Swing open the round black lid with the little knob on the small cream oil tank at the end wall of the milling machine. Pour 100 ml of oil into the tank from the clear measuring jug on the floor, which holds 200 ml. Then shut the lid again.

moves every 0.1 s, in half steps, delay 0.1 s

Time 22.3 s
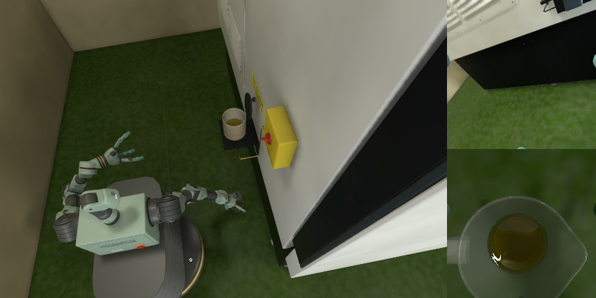C559 R494965410542590511480521404142t500418646i571541647m429541646e431855389 L362791430578522559561499420142t500582647i571459647m429459647e272830384

R507512504
hold
hold
hold
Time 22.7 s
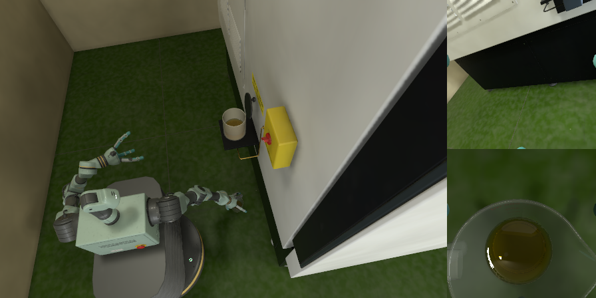C559 R496969411542590511480521404142t500418646i571541647m429541646e439855386 L362791430578522559561499421142t500582647i571459647m429459647e272830383

hold
Rt500503500i498499500m503498500
Rt500506500i496498500m505497500
Ri496498500m505497500
Rt500505500i496498500m504497500
Rt500504500i496498500m505497500
Ri496498500
Rt500502500i497498500m504498500
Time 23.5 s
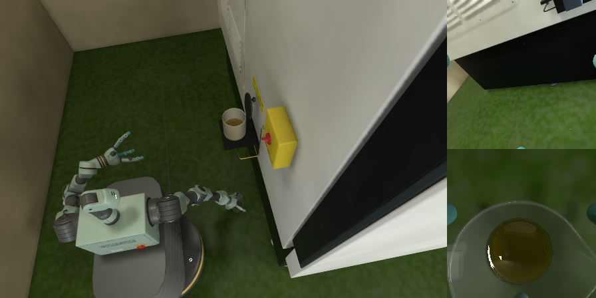C559 R496969411542590511480521404133t500426647i565538647m436537647e439855386 L362791430578522559561499421142t500582647i571459647m429459647e272830383

Rt500502500i497498500m504498500
Rt500503500i497498500m504498500
Rt500503500i497498500m504498500
Rt500504500i497498500m504498500
Rt500503500i497498500m504497500
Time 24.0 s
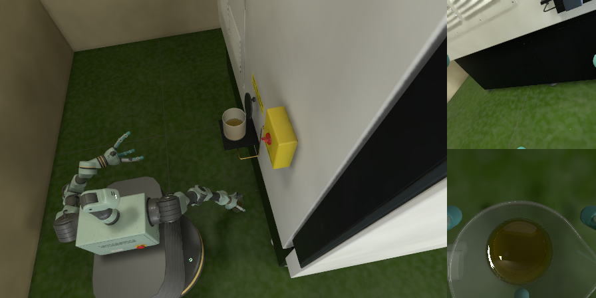C559 R495969411542590511480521404122t500430647i560535647m442534647e439855386 L362791430578522559561499421142t500582647i571459647m429459647e272830383

Rt500503500i497498500m504497500
Rt500503500i497498500m504497500
Rt500503500i497498500m505498500
Rt500503500i497498500m501500500
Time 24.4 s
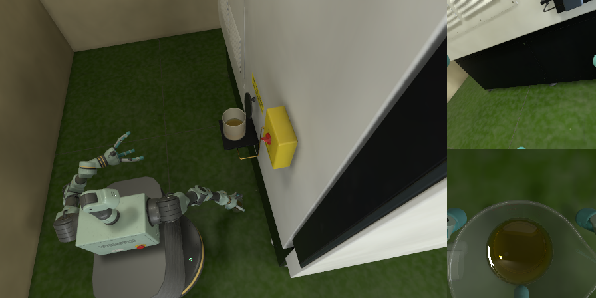C559 R495969411542590511480521404112t500434647i556532647m446531646e439855386 L362791430578522559561499421142t500582647i571459647m429459647e272830383

Rt500504500i496498500
Rt500504500
Rt500504500i496498500
Rt500503500i496498500
